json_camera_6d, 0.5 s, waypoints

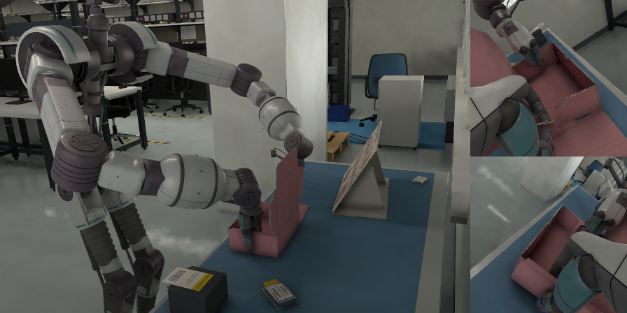R 53 274 1386, 4 97 23, 33 -23 91, 5, tips 22 34 154, 26 63 151, 9 56 74. L 180 204 1568, 5 95 31, 39 -31 87, 0, tips 23 -47 132, 28 -65 135, 9 -56 77. Base. Camera 714, -6 -95 -30
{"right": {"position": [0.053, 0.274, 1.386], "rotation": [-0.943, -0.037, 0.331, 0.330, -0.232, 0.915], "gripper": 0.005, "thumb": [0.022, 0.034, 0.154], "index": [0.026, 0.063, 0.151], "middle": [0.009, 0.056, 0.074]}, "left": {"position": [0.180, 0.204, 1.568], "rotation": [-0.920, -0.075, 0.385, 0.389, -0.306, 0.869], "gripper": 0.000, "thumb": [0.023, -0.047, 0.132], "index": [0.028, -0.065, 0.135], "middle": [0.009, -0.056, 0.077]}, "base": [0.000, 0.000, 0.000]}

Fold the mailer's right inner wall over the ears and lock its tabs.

{"right": {"position": [0.049, 0.274, 1.385], "rotation": [-0.939, -0.063, 0.339, 0.343, -0.082, 0.936], "gripper": 0.000, "thumb": [0.025, 0.069, 0.142], "index": [0.029, 0.048, 0.144], "middle": [0.009, 0.056, 0.080]}, "left": {"position": [0.182, 0.212, 1.571], "rotation": [-0.920, -0.079, 0.384, 0.388, -0.310, 0.868], "gripper": 0.000, "thumb": [0.025, -0.051, 0.131], "index": [0.029, -0.061, 0.133], "middle": [0.009, -0.055, 0.080]}, "base": [0.000, 0.000, -0.001]}
